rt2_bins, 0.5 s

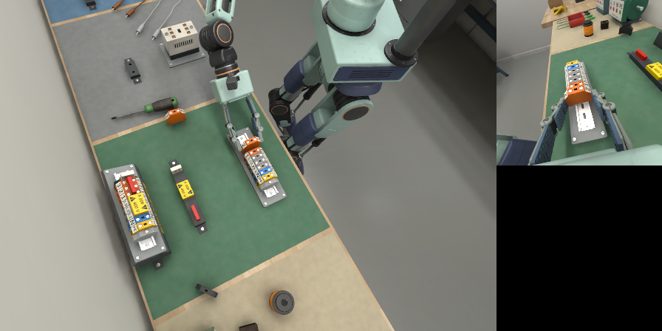R 320 274 61, -28 72 -64, 93 37 1, 54. Base. Camera 422 662 803, -12 -38 -92, -99 9 9

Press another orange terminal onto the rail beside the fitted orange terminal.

0 127 128 125 128 128 128 176 128 128 128
